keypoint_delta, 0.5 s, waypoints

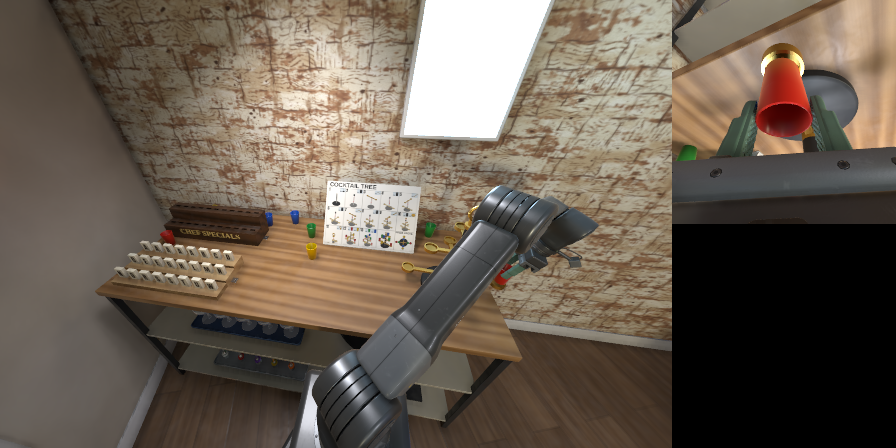R 576 571 529, -30 94 16, -48 0 -88, 46. Base. Head 9 36. Camera 1487, 0 58 81, 100 0 0

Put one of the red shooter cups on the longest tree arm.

R498501500498501495503501503 B500500500
